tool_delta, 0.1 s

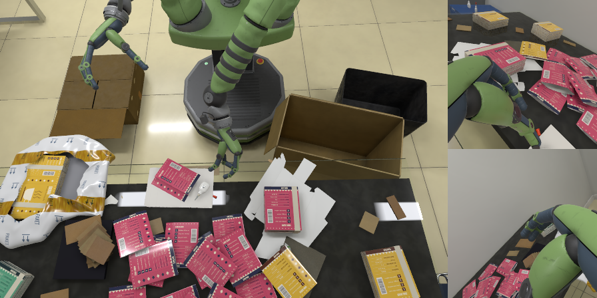R -309 619 507, 37 45 -81, -88 -9 -46, 118, tips 15 -28 141, 23 110 144, 6 110 144. L -64 931 345, -37 73 -58, -86 -2 52, 24, tips 16 -12 146, 15 -67 144, 6 -35 80. Camera 1035, -5 91 42, 100 5 0

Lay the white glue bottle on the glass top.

R500500500500500500500 L510529560501498499497t499497500i500499500m500501500
